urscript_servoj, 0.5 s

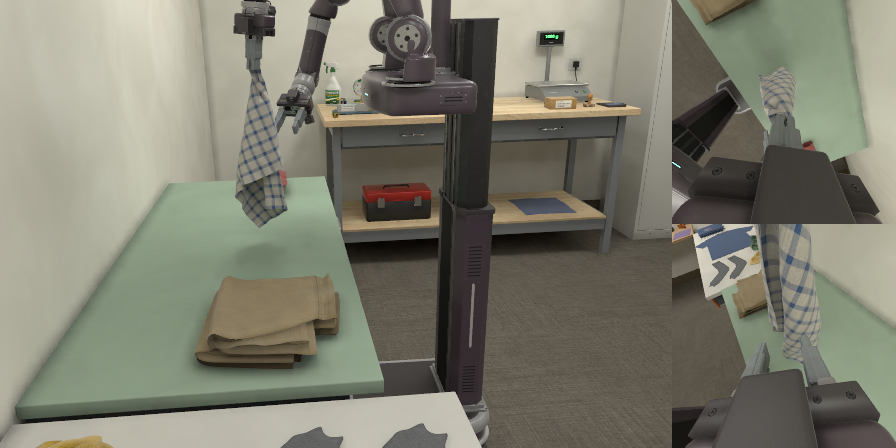R joints 4 -7 94 78 97 55 -164, 372 -30 476, 30 79 -53, 94 -34 2, 46. L joints -14 13 9 102 -1 50 70, 444 94 658, 10 -1 -100, 82 -57 9, 3. Torso joints 946. Base. Camera 330 1670 759, -5 -95 -32, -100 6 -2
servoj([0.0739, -0.1231, 1.6493, 1.3540, 1.6889, 0.9576, -2.8562]) # right
rq_move(131) # right
servoj([-0.2490, 0.2334, 0.1569, 1.7816, -0.0149, 0.8722, 1.2255]) # left
rq_move(248) # left
set_torso([0.946])
set_base([0.000, 0.000, 0.0000])

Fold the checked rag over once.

servoj([-0.2490, 0.2332, 0.1568, 1.7817, -0.0148, 0.8723, 1.2263]) # left
rq_move(250) # left
